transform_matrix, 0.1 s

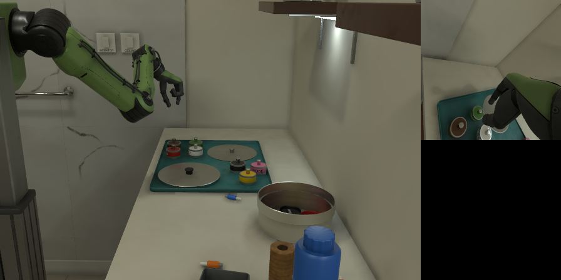R 539 -476 204, -6 -13 -99, 58 -81 7, 14, tips 15 27 125, 15 67 125, 6 44 74, -10 40 66. Base. Camera -1106 -530 585, 95 -5 -31, -5 -100 1
matrix: 0.813 0.580 -0.055 0.539 0.570 -0.812 -0.126 -0.476 -0.117 0.071 -0.991 0.204; gripper: 0.014; thumb: 0.015 0.027 0.125; index: 0.015 0.067 0.125; middle: 0.006 0.044 0.074; ring: -0.010 0.040 0.066
base: 0.000 0.000 0.000

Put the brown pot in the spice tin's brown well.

matrix: 0.814 0.579 -0.055 0.539 0.569 -0.812 -0.127 -0.476 -0.119 0.072 -0.990 0.183; gripper: 0.013
